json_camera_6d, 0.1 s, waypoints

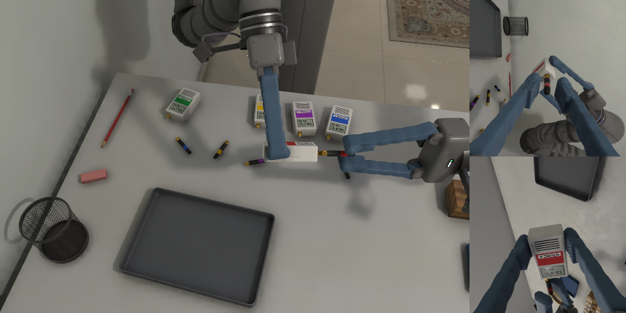R 64 -17 613, 14 97 18, 3 -19 98, 44. L 174 -4 597, -100 2 0, -1 -69 -73, 21. Camera 680, -1 -57 -82
{"right": {"position": [0.064, -0.017, 0.613], "rotation": [-0.989, 0.134, 0.060, 0.034, -0.185, 0.982], "gripper": 0.044}, "left": {"position": [0.174, -0.004, 0.597], "rotation": [0.019, 0.728, -0.685, -0.014, -0.685, -0.728], "gripper": 0.021}}

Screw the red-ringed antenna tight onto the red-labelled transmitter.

{"right": {"position": [0.063, -0.017, 0.613], "rotation": [-0.989, 0.133, 0.064, 0.038, -0.193, 0.981], "gripper": 0.033}, "left": {"position": [0.175, -0.004, 0.597], "rotation": [-0.027, 0.807, -0.590, -0.016, -0.591, -0.807], "gripper": 0.021}}
